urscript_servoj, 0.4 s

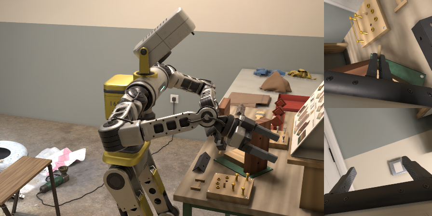R joints 64 87 -49 98 72 -38 26, 553 -495 1177, 93 -3 -36, 8 99 11, 110. L joints 59 43 -81 131 41 -57 -50, 374 8 930, 39 -58 -72, -46 55 -69, 6. Torso joints 426. Base. Camera 477 -1584 1667, -21 92 -33, 97 22 0
servoj([1.1169, 1.5226, -0.8568, 1.7096, 1.2578, -0.6691, 0.4576]) # right
rq_move(0) # right
servoj([1.0281, 0.7574, -1.4114, 2.2902, 0.7145, -0.9957, -0.8808]) # left
rq_move(241) # left
set_torso([0.426])
set_base([0.000, 0.000, 0.0000])

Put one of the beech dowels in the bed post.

servoj([1.1171, 1.5218, -0.8568, 1.7095, 1.2558, -0.6702, 0.4592]) # right
servoj([0.7770, 0.9112, -1.2132, 2.2741, 0.6668, -0.8998, -0.3277]) # left
rq_move(255) # left
set_base([0.000, 0.000, 0.0001])
